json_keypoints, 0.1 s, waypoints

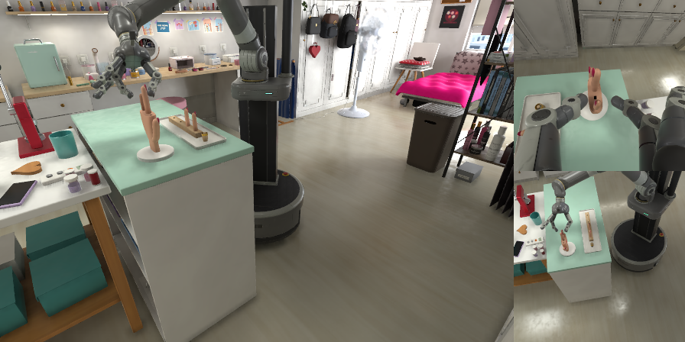R 694 -264 1032, 59 37 -72, 58 -81 7, 41, tips 0 -33 176, 30 121 161, 0 31 178, -30 124 157. Camera 1549 259 1238, -87 -15 -48, -16 99 -2
{"arm": {"points": [622.4, -308.8, 1117.6, 675.9, -240.0, 1029.7, 711.4, -289.0, 1033.8], "thumb": [0.0, -32.6, 175.9], "index": [30.3, 120.6, 160.6], "middle": [0.0, 31.3, 178.4], "ring": [-30.3, 123.8, 157.5]}}

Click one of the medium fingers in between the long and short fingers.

{"arm": {"points": [605.9, -303.9, 1174.8, 658.8, -234.5, 1086.8, 695.0, -284.4, 1090.9], "thumb": [0.0, -32.2, 175.6], "index": [30.3, 125.6, 156.6], "middle": [0.0, 31.6, 178.1], "ring": [-30.3, 123.4, 158.2]}}
